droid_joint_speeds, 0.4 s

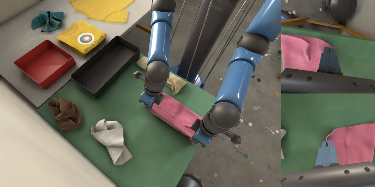R joints -30 19 75 -3 -88 -60, 513 21 856, 12 0 -99, -99 0 -12, 2. L joints 5 9 88 1 -91 -95, 517 252 855, 11 -1 -99, 99 0 11, 1. Torso joints 763. Base. Camera 763 158 1503, -38 -28 -88, -60 80 1

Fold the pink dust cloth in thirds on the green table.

[-0.20, -0.39, 0.57, -0.24, 0.11, 0.19, 0.95, 0.03, -0.42, 0.51, 0.04, 0.26, -0.03, 0.96, 0.000, 0.000, 0.000, 0.000]
